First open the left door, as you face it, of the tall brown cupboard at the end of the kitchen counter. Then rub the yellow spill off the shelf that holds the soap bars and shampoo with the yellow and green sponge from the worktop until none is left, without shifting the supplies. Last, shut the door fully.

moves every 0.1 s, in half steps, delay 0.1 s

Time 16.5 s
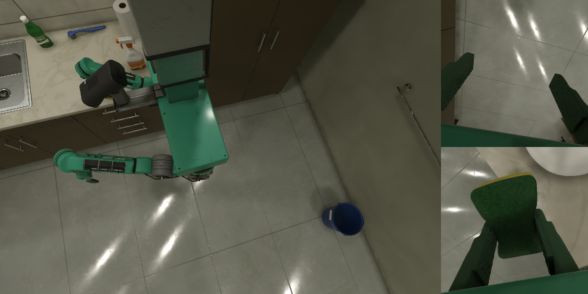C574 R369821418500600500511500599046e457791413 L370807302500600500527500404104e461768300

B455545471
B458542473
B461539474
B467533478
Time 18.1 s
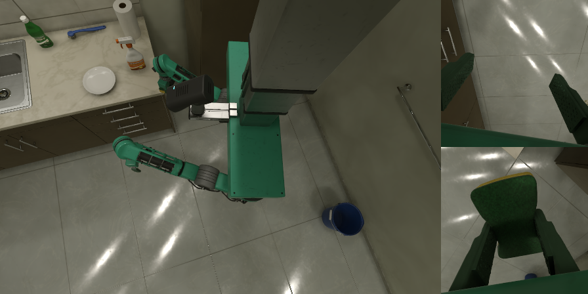C574 R461821433500600500541500591046e543791401 L426807322500600500496500400104e512768292

B439504450
B443503454
B450502460
B460502467
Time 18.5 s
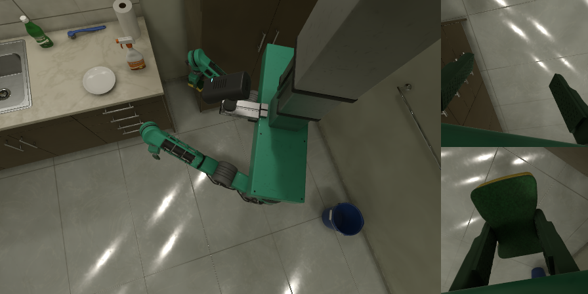C574 R501821442500600500553500585046e577791398 L451808337500600500482500402104e531768295

B471501476
B483501486
B493499494
B495493490
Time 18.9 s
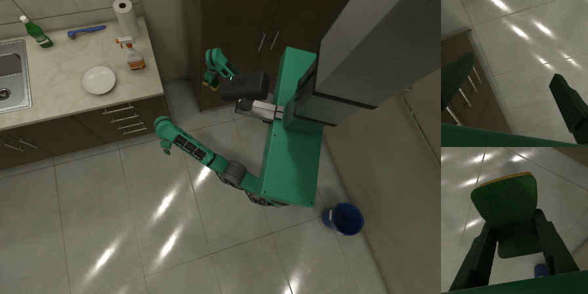C574 R515821444500600500558500582046e589791396 L459807341500600500477500403104e538768295

B489484479
B479475466
R507500504 B471467454
B465461445
